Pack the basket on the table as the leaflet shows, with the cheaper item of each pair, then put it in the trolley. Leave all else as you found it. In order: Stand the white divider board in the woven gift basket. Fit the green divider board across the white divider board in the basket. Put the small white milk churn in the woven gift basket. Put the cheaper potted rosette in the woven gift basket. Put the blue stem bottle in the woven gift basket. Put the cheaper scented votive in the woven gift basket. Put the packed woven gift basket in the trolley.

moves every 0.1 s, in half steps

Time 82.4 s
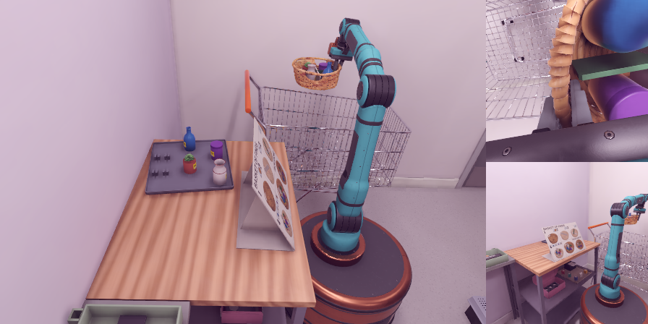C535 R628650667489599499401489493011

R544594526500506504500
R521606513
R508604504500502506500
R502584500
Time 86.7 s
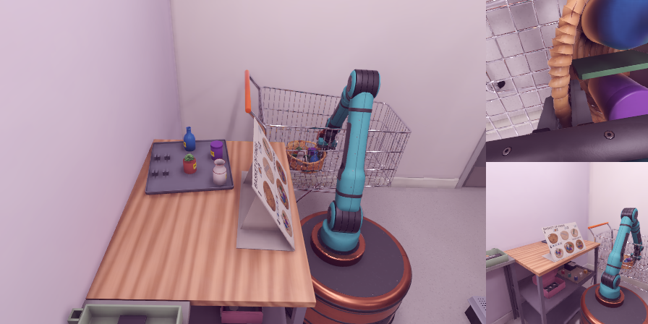C535 R631784669485599499401485496011

hold
hold
hold
R500496498
R500500498
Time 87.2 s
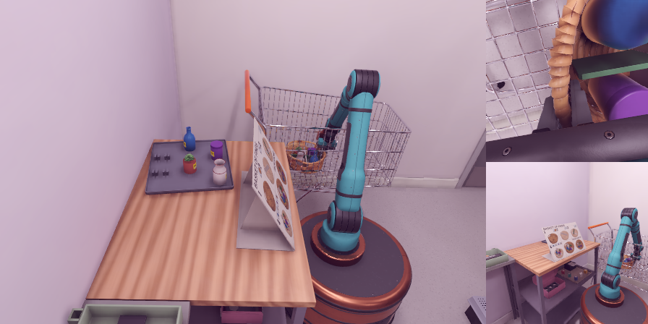C535 R631785669485599499401485496011

R498504498
R498506498
R498506498
R500506498
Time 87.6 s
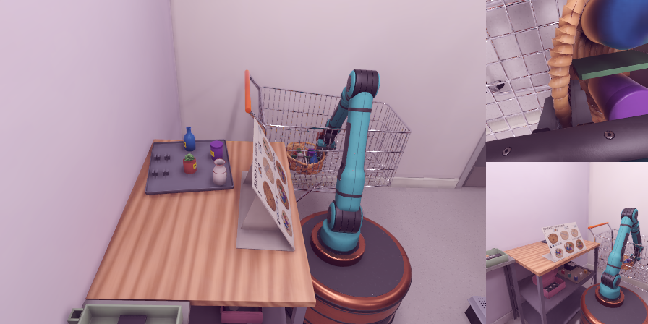C535 R631787669485599499401485496011

R500504498
R500504498
R500504498500500504500
R500506498
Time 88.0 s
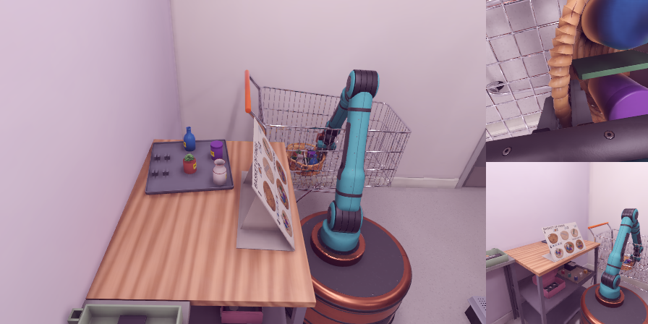C535 R631789669486599499401486496011

R500506498
R500492498
hold
hold
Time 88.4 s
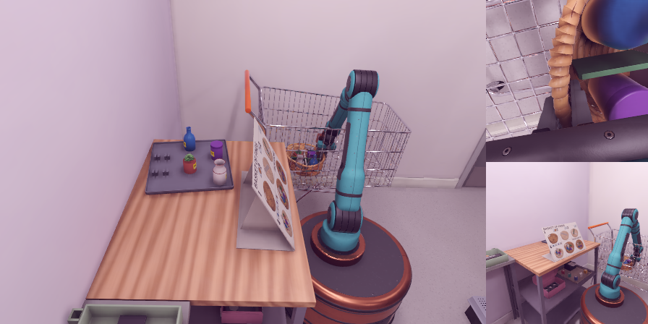C535 R631789669486599499401486496011

hold
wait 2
R498494500498500506504
R498494500498500506508
R498496500
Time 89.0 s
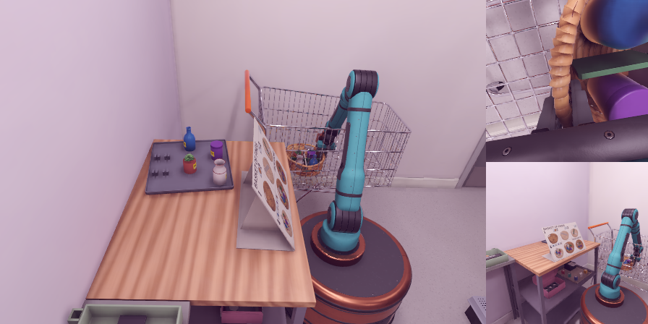C535 R631789669486599498401486496012

R500502498500500498510
R500502498500500498504
hold
hold
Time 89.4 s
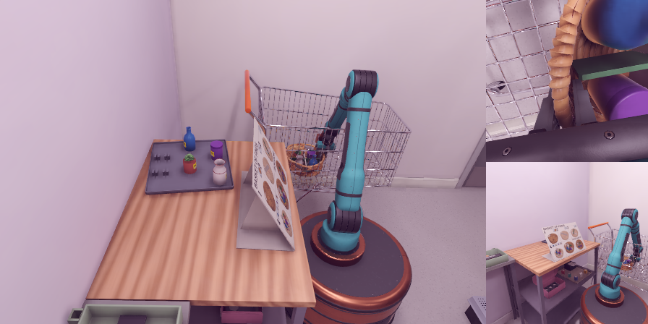C535 R631790669487599498401487496016

R500498498500500502511
hold
hold
hold
R500494498
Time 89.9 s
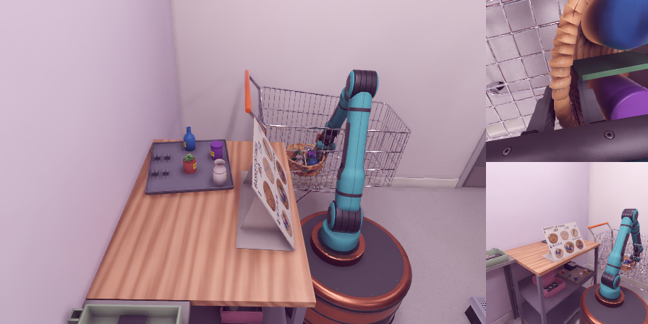C535 R631790669486599498401486496027

R502482498
R506464498502500500503
R508444500
R510430500500500500500
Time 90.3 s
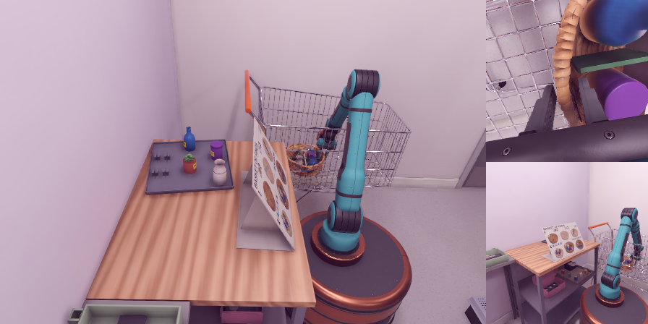C535 R632783669486599499401486496030

R510422500
R510416498
R506406498
R504394498
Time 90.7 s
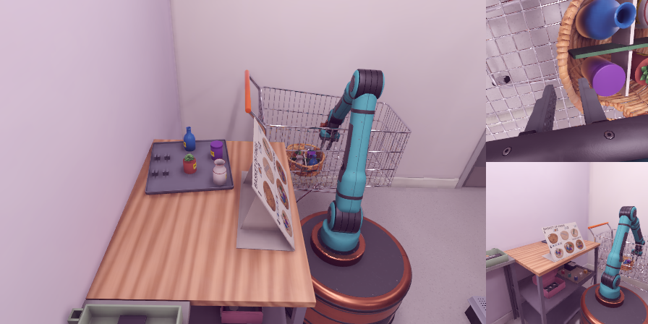C535 R633768670486599499401486496030

R502382500
R502376498
R500370500
R500370498
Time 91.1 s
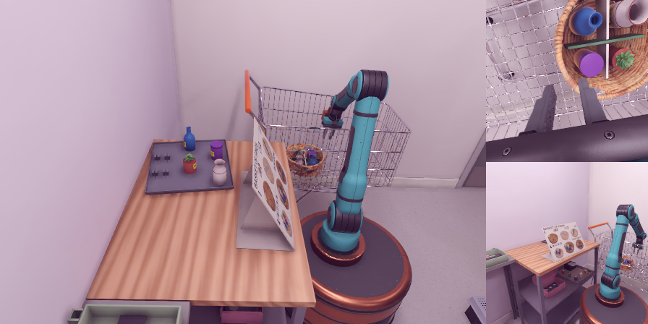C535 R633746670486599499401486496030

R500370498
R502372498
R502370498
R500372498
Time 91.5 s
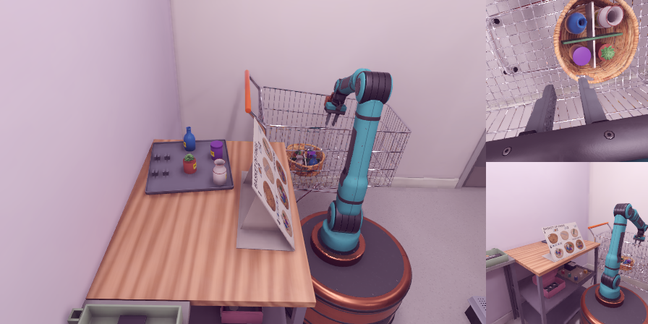C535 R634723670486599499401486496030

R500370498
R500372498
R502376498
R500386498
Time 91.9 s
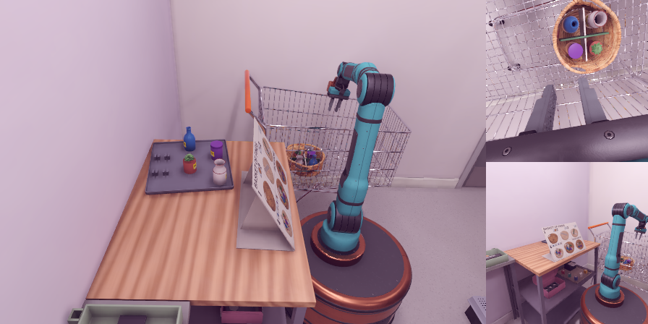C535 R634700670486599499401486496030

R500412498
R500436498
R502466498
R502484498
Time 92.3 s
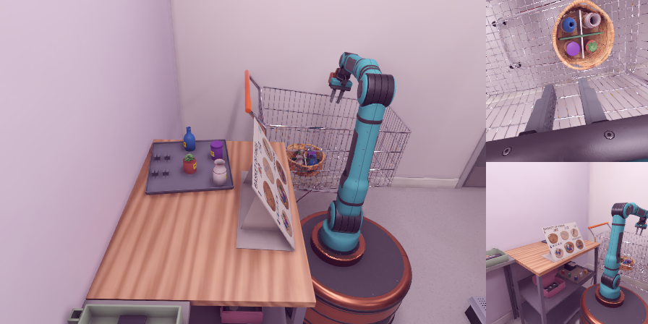C535 R634689670486599498401486496030

hold
hold
hold
hold
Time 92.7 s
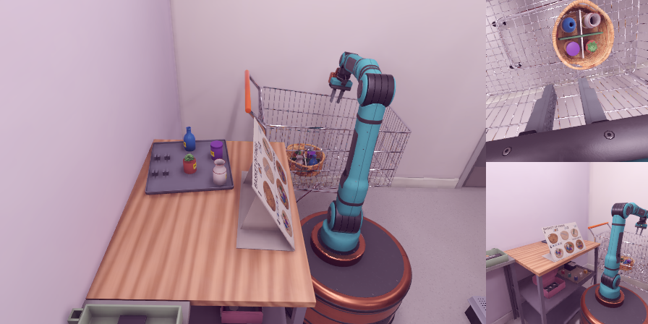C535 R634689670486599498401486496030

hold
R502498496
hold
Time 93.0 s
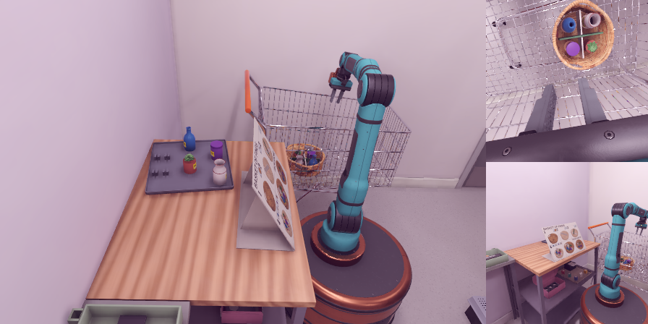C535 R634689670486599498401486496030

R502498496
hold
hold
hold
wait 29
done
